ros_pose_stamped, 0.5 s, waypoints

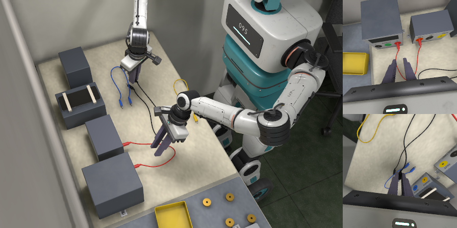R 480 -210 126, 6 -18 -98, 92 39 -1, 11. L 547 119 112, 44 -4 -90, -9 -100 0, 25. Base. Camera 874 779 1354, -29 -50 -81, -88 48 2
right_pose: {position: {x: 0.4801, y: -0.2103, z: 0.1262}, orientation: {x: 0.549, y: 0.830, z: -0.057, w: 0.074}}
right_gripper: {position: 0.0107}
left_pose: {position: {x: 0.5472, y: 0.1189, z: 0.1122}, orientation: {x: 0.973, y: -0.045, z: 0.226, w: 0.011}}
left_gripper: {position: 0.0249}
base: {forward: 0.0000, left: 0.0000, turn_left: 0.000}

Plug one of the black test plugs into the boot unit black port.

right_pose: {position: {x: 0.5358, y: -0.1051, z: 0.1214}, orientation: {x: 0.281, y: 0.954, z: -0.018, w: 0.104}}
right_gripper: {position: 0.0003}
left_pose: {position: {x: 0.5471, y: 0.1190, z: 0.1118}, orientation: {x: 0.973, y: -0.047, z: 0.225, w: 0.013}}
